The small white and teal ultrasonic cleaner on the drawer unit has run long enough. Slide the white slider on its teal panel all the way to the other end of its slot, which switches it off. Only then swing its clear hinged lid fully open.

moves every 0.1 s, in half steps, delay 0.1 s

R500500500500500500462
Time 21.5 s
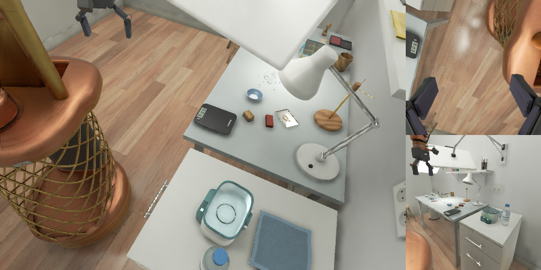C554 R444587395500600500400500492096e393506371

R505504495500498500500
R510510488498496500500
R521524475496490497500
R533540461495484495500
R546554447493480495500
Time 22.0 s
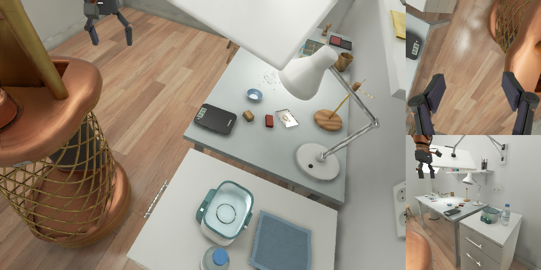C554 R448593390502600498401502485069e396508369

R555562439491478494500
R560566433491476494500
R561566431491474492500
R561566431491474492500e546540467
R561566431491474492500e548542468
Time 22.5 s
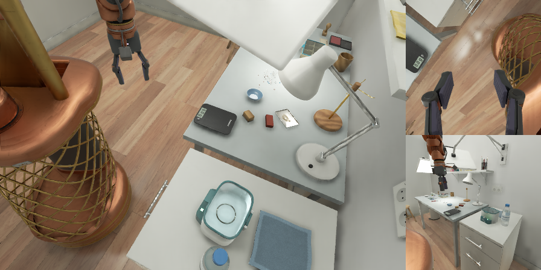C554 R464610373507599491407503463058e410518363

R562564434489474492500e546544471
R560564433489474492500e546544471
R562566434492474490500
R561566429492474490500
R561564431490474490500
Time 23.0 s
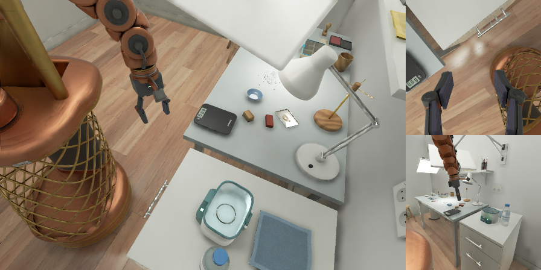C554 R480628355515598486419504442058e423531354

R561566431489474492500
R563564432489474492500
R563566432491474492500
R562564434492474490500
R558566433490474490500
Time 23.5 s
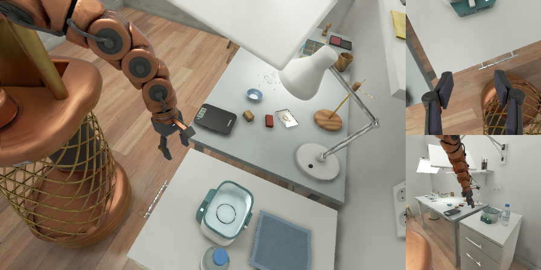C554 R497646336523596483435502424058e437547346

R558560437490474490500
R550554444491478492500
R540540456493484493500
R527528472495488495500
R515514484
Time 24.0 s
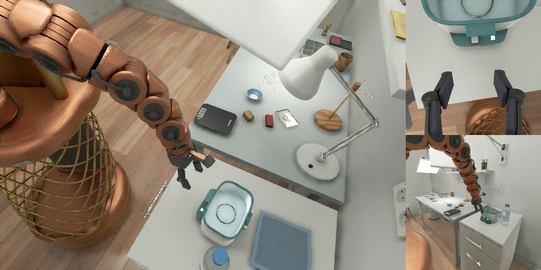C554 R509660324531593482450500414058e444560339

hold
hold
hold
hold
hold
R506504499498500498500
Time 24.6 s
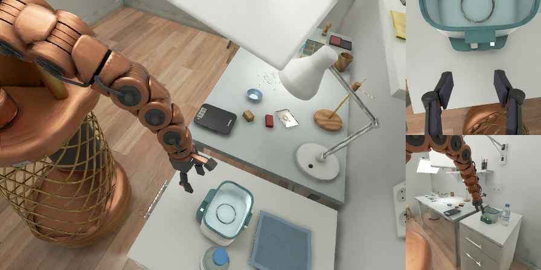C554 R509660323532593481450500413058e445561339

R511510498499500496500
R521522496497500493500
R530530493495500491500
R536542492493500491500
R536548490493500491500
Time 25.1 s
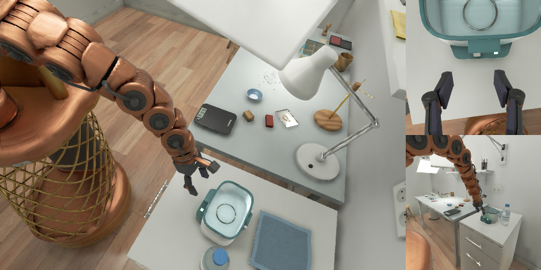C554 R515665322537591479450500413058e450568341

R532546491497500491500e519554505
R524542492499500496500
R516532493
R511520494
R504510501
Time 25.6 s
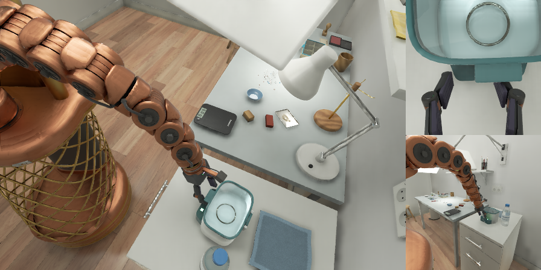C554 R522675319540588476450500414058e454578342

R501504506
R504500511
R506502513
R508502514
R507502516
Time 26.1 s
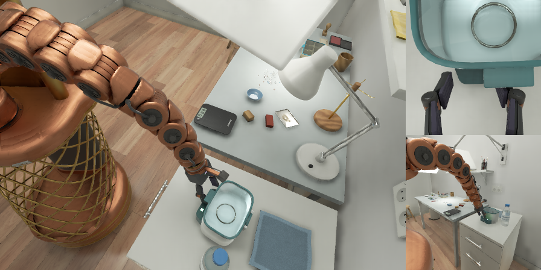C554 R524676322540588476450500414058e455579345

R506502513
R505502509
hold
hold
hold
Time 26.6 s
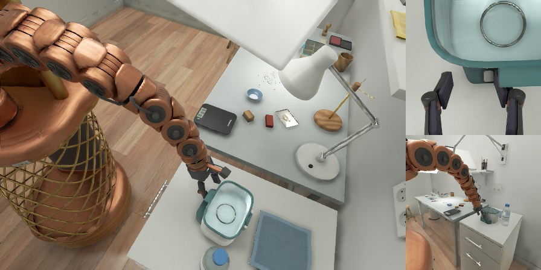C554 R525676324540588476450499414059e456579346

hold
R502500502
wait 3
R498494500499500496500
R494486499497500493500
R487478494495500491500
R480476486492500488500
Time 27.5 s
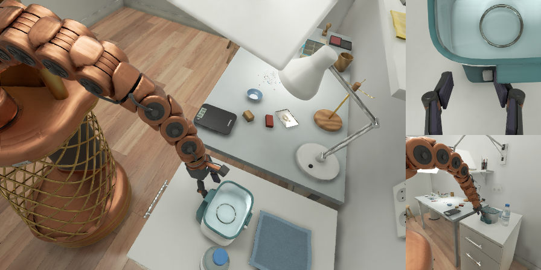C554 R523674323544586474450499414058e454577345

R481474482493500484500
R481480482494500487500
R483486479494500489500
R481490478494500489500
R484486477492500488500
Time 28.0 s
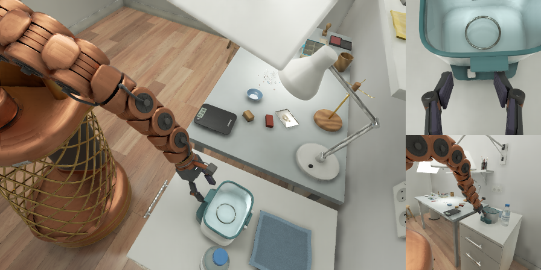C554 R518669318554578469450500414058e445574338

R496476477492500488500
R508468477492500486500
R511470482494500489500
R510480490495500493500
R507490495
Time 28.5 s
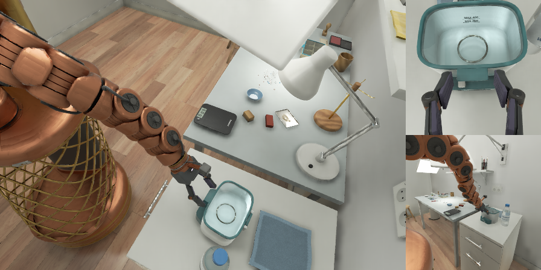C554 R519663313561571465450500414058e438576333

Re562448550
hold
hold
hold
hold
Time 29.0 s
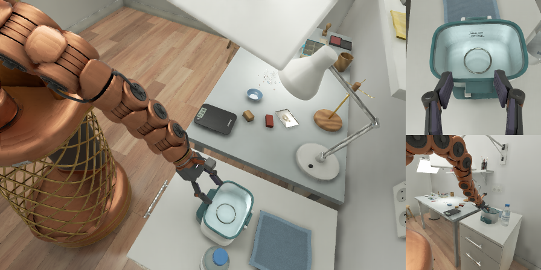C554 R522660314563569464450501413058e445569339

hold
R496504499
R500500500500500500483
hold
hold
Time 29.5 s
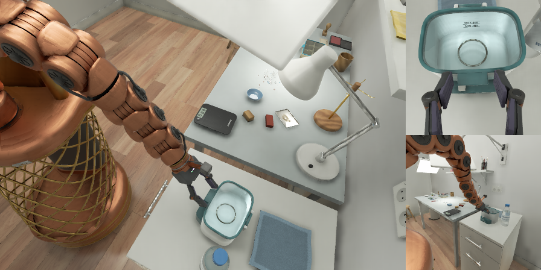C554 R520663313561570464450500414053e446569340

R498498500
hold
R498500498
hold
R498494498500500500496
R498486498
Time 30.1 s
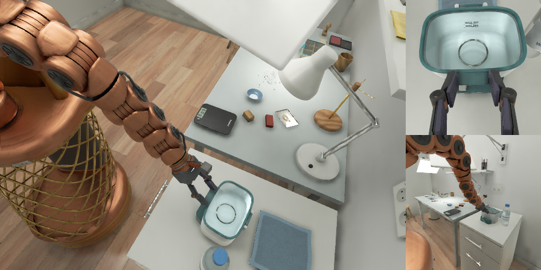C554 R520662314561571465450500413044e446569340

R500470498
R503454496498500498500
R512438492
R521426485499502496500
R534422480499502494500
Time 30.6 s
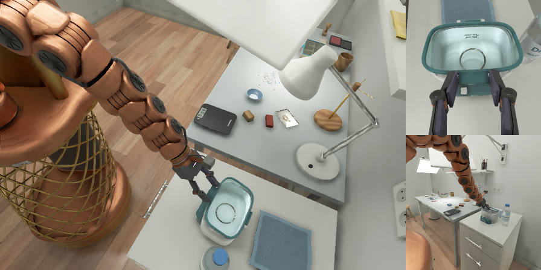C554 R522650312562570464450499413044e444560343

R543424475
R554428471499500496500
R560438468497500493500
R568446461
R573458456497500493500
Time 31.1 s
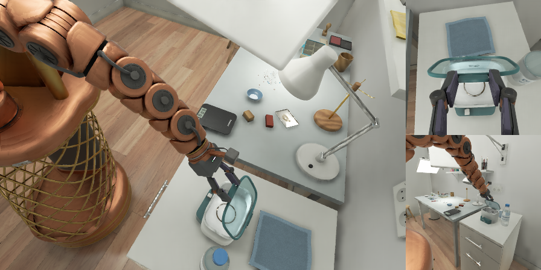C554 R535633305563568464450500413044e446557338

R576470450
R576482450495500493500
R571494454
R558502461
R544506471494500497500
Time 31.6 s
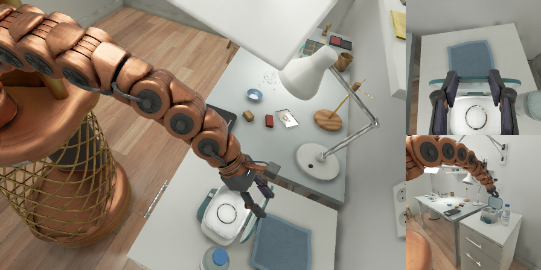C554 R553629294565566463450501413044e458568336

R529504483
R518504489
hold
hold
hold
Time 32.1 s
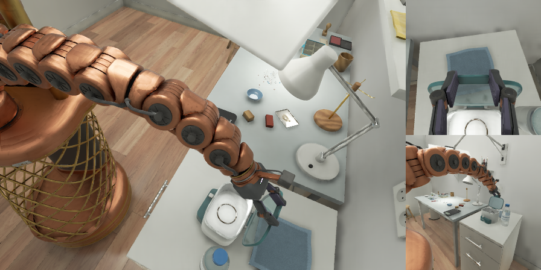C554 R557630292566565462450501413044e461573335

hold
R500498500498500500514
hold
hold
hold
R500500500
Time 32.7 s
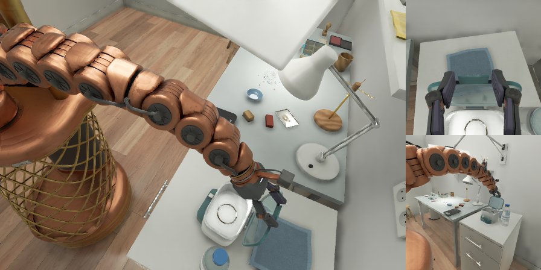C554 R557630292567564462450500413058e461573335

hold
R498498502
R493494503
R484486507
R471476515
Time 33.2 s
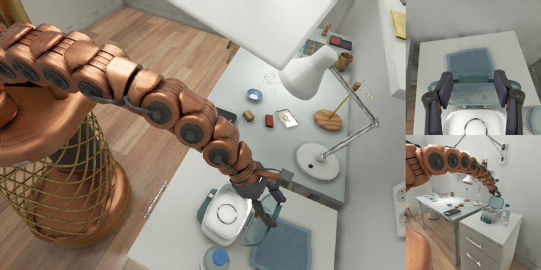C554 R556629292566564462450500413058e459571335

R458470521500502500500
R445472525
R439476526
R437482523
R446490519e456462496
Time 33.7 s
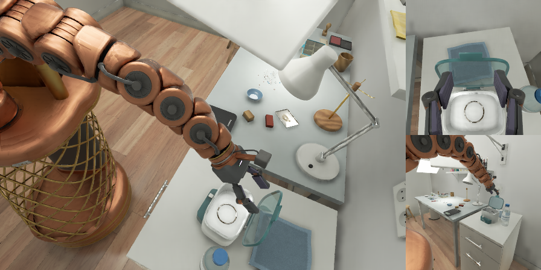C554 R542622299567564461450500414058e447556337

R461492512
R479496506
R489500502
R496502501
hold
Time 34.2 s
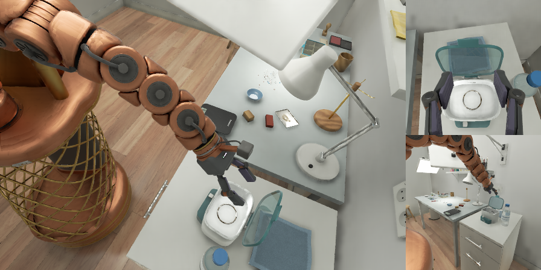C554 R537621301566564461450500414058e443552336

hold
hold
hold
hold
hold
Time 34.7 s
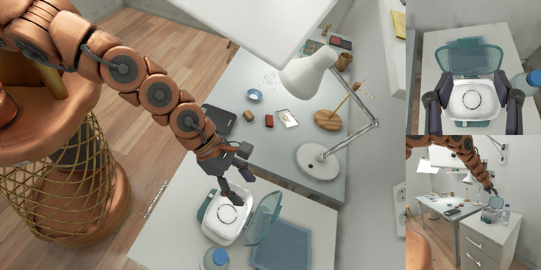C554 R537621301566564461450500414058e443552336

hold
hold
hold
hold
hold
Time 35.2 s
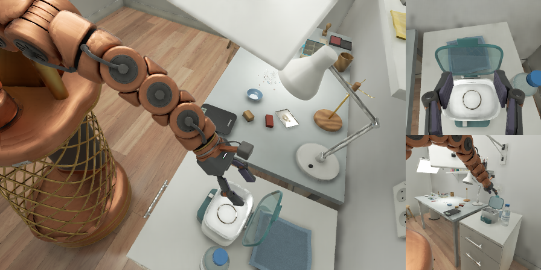C554 R537621301566564461450500414058e443552336

done
